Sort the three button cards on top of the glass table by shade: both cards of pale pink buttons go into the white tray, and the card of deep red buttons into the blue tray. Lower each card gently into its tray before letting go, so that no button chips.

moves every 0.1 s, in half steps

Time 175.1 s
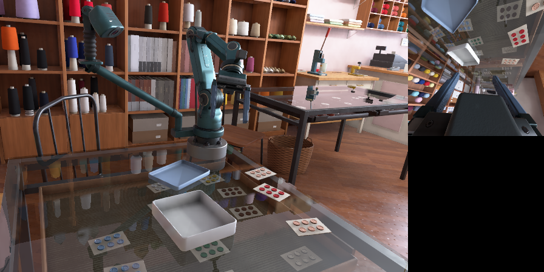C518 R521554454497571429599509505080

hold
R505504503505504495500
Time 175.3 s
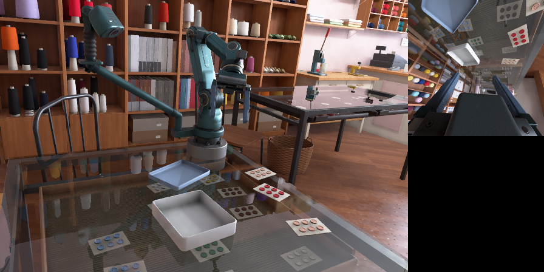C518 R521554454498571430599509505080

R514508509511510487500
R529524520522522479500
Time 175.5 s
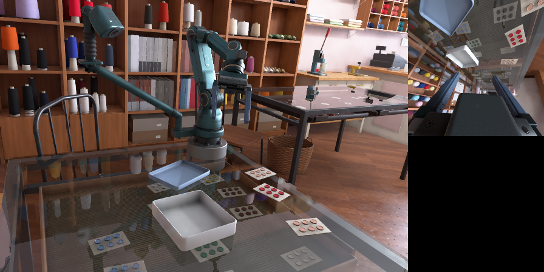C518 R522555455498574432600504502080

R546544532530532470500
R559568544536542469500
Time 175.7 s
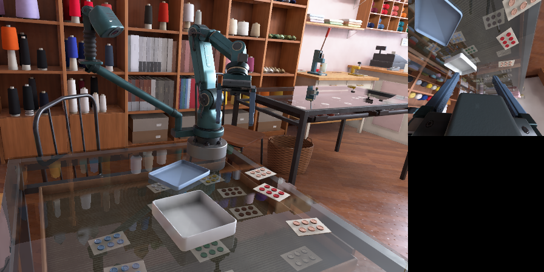C518 R526559458499580440600496492080

R567586552538546471500
R568596556538550477500
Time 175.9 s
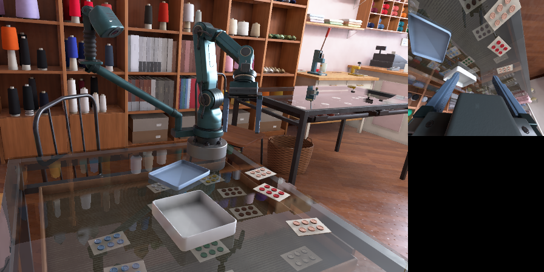C518 R532567462498587450597489477080

R569598558535554482500
R566598557530556489500
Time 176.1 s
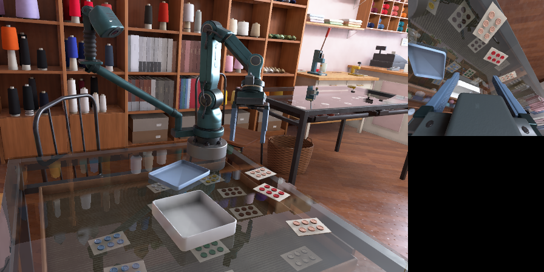C518 R538575467494591460591488460080

R566598557526558496500
R560596554521558501500
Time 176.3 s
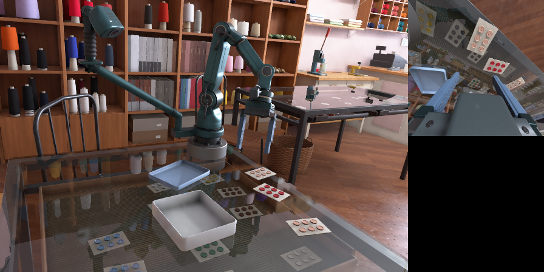C518 R544584472488594468582491444080

R550590550518558506500
R538580540512550508500
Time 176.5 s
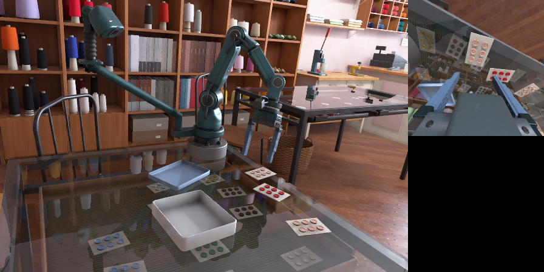C518 R547590475483595474574495433080

R527566527506538509500
R516550515503522505500
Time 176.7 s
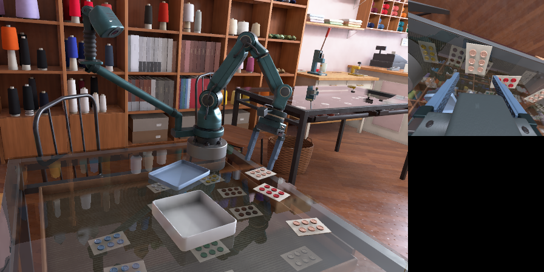C518 R550596478477595479565499424080

R508534506
R503518503
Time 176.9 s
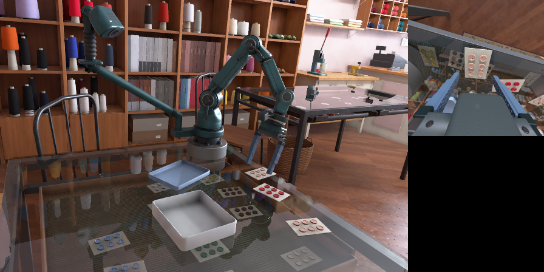C518 R551600479475595480562500421080

hold
R500502500500500500500
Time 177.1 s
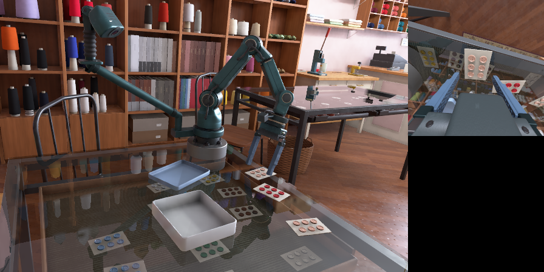C518 R551600479475595480562500421080

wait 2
R500502500
R498508500
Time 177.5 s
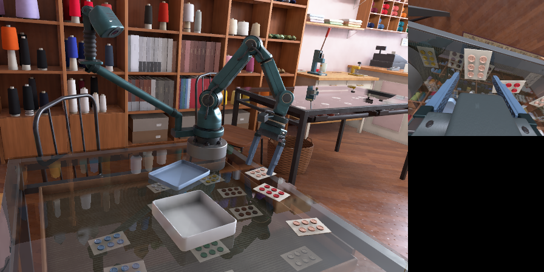C518 R551601479475595480562500421080

R496516499500500500491
R496518499
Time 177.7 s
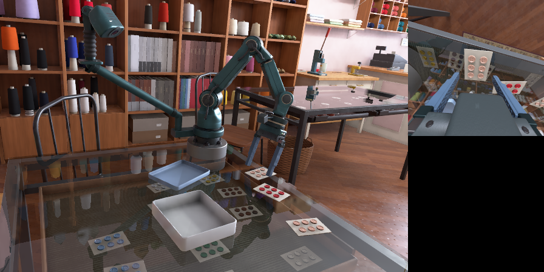C518 R551602479475595480562500421071

R498518498
hold
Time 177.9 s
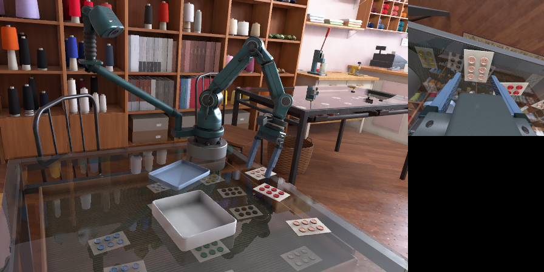C518 R550603479475595480562500421071

hold
hold
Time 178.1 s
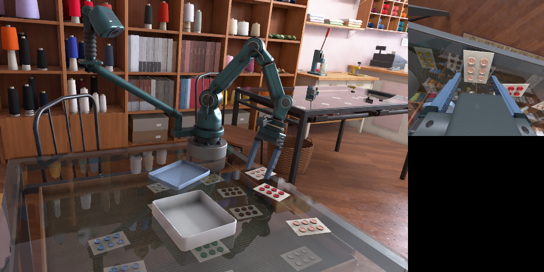C518 R550604479475595480562500421071

R500500500500500500485
hold
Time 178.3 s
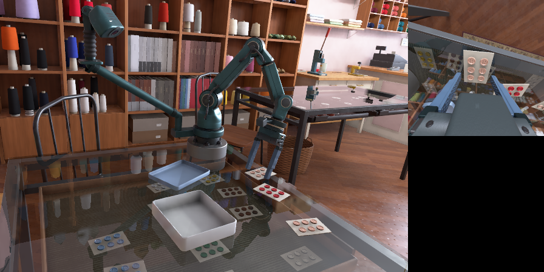C518 R550604479475595480562500421060

hold
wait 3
R493484489
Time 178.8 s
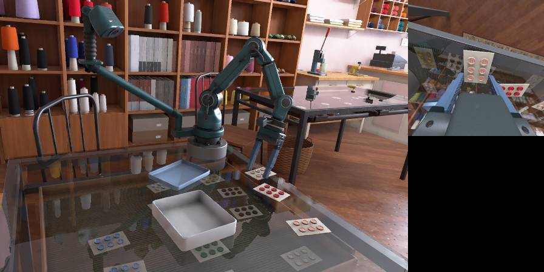C518 R550604479475595480562500421059

R482466473502502498500
R465446446
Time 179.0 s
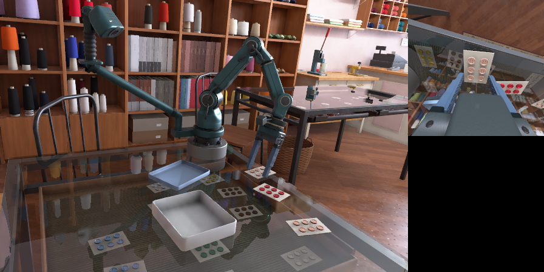C518 R549602477475595481561500421059

R449436421502504498500
R435446404
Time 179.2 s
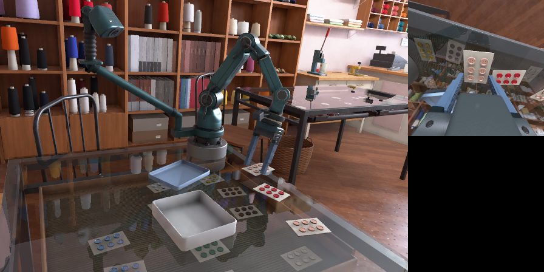C518 R547598473476595482561500421059

R427462396500504500500
R421480391
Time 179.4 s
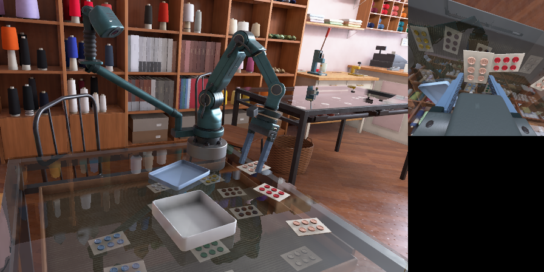C518 R539592462477596483560500420059

R420490391498504500500
R416498392
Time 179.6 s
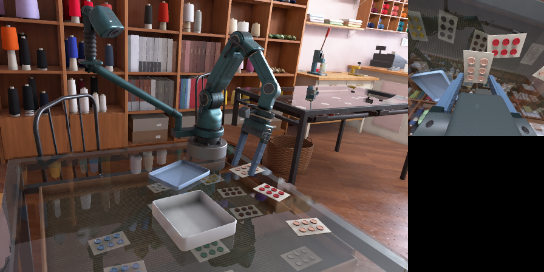C518 R533591453477596483559500419059

R414500395
R412500395497502503500
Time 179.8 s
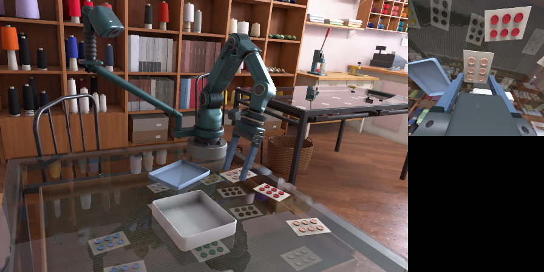C518 R525591444477596483558500419059

R409500398497504503500
R407500398497504503500
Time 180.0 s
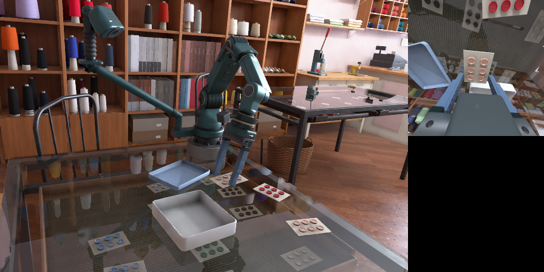C518 R518591435476596483557500418059

R405500401497504503500
R404500403497504505500
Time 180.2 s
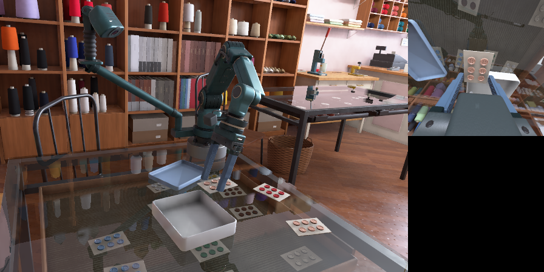C518 R510591426476596483556499417059

R403502407497504505500
R409502418497504507500
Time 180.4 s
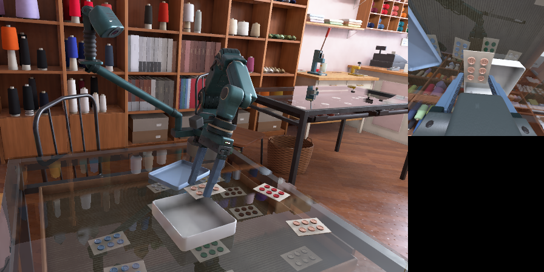C518 R501591418475595483555500417059

R422502430
R441504448497502505500
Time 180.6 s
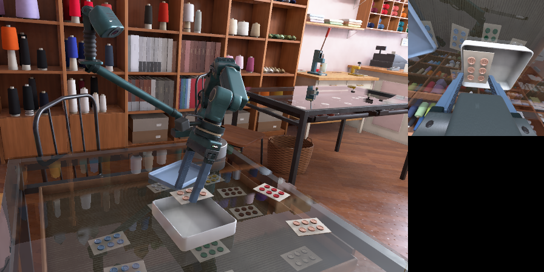C518 R495591413473595483554500416059

R461506466497502505500
R479506482
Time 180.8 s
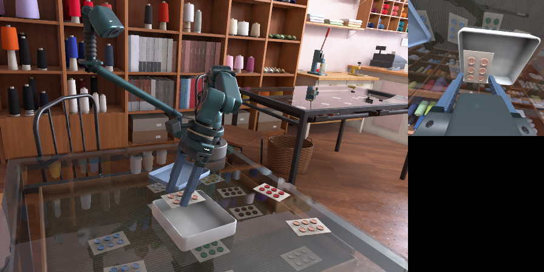C518 R490592408472594482554500416059

R492504492
hold
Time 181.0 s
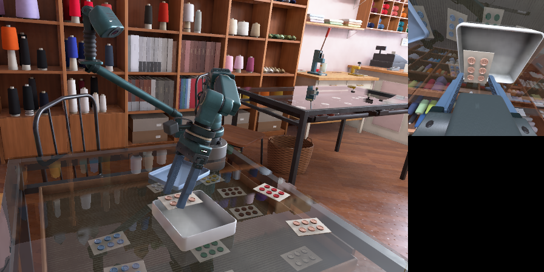C518 R489592407471594482554500416059

hold
hold
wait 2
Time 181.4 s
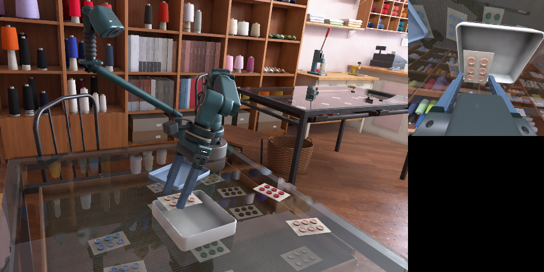C518 R489592407471594482554500416059

R499514496
R501528494
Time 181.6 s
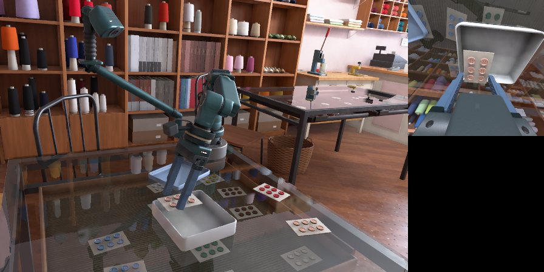C518 R489593407471594482554500416059

R501538494
R501538496
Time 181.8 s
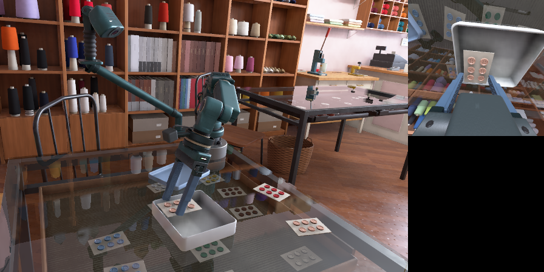C518 R489597407471594482554500416059

R500534498
R500530500
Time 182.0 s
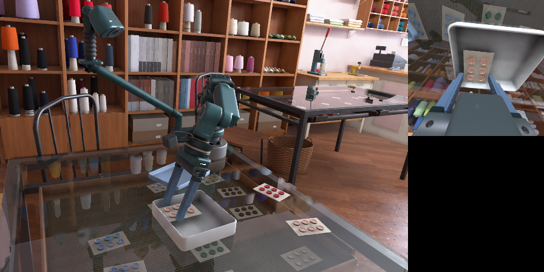C518 R489600406471594482554500416059

R500522500
R500516500
